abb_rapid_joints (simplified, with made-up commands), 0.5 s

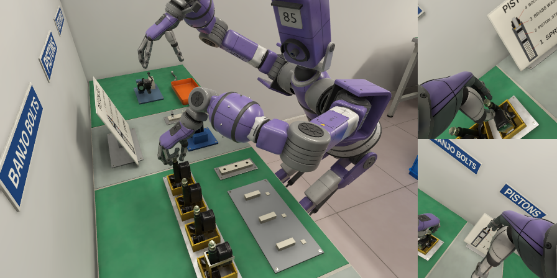R joints 155 27 -70 73 -101 103 -136, 586 -120 1182, 0 0 -100, 100 0 0, 96, tips 15 -12 123, 21 106 124, 4 106 125, -13 107 122. L joints 136 32 -89 94 69 -77 60, 625 68 934, -1 0 -100, -100 7 1, 21, tips 15 -29 124, 24 -65 125, 6 -65 125, -10 -40 66. Torso joints 275. Base. Camera 733 726 1491, -26 -76 -59, -94 35 -4
T_ROB_R: MoveAbsJ [155.3,26.9,-70.5,73.1,-101.3,103.3,-136.3], v10, fine, tool0;
T_ROB_R: g_MoveTo 96.0;
T_ROB_R: Set_thumb [14.9,-12.0,123.1];
T_ROB_R: Set_index [21.1,105.6,124.2];
T_ROB_R: Set_middle [3.9,106.3,125.3];
T_ROB_R: Set_ring [-12.5,106.7,121.6];
T_ROB_L: MoveAbsJ [136.4,31.7,-88.6,93.8,68.5,-77.3,60.3], v10, fine, tool0;
T_ROB_L: g_MoveTo 21.0;
T_ROB_L: Set_thumb [15.0,-29.1,124.4];
T_ROB_L: Set_index [23.6,-65.3,125.1];
T_ROB_L: Set_middle [6.4,-65.0,125.3];
T_ROB_L: Set_ring [-9.8,-40.5,65.5];
Set_torso [274.8];
Set_base [0.0,0.0,0.0];

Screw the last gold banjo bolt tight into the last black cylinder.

T_ROB_R: MoveAbsJ [155.3,27.0,-70.5,73.2,-101.3,103.3,-136.3], v10, fine, tool0;
T_ROB_L: MoveAbsJ [142.4,8.3,-100.5,68.2,76.4,-108.1,116.6], v300, fine, tool0;
T_ROB_L: g_MoveTo 21.3;
T_ROB_L: Set_thumb [15.1,-29.1,124.4];
T_ROB_L: Set_index [23.5,-65.5,125.2];
T_ROB_L: Set_middle [6.4,-64.9,125.3];
T_ROB_L: Set_ring [-9.8,-40.7,65.6];
Set_base [0.0,0.1,0.0];
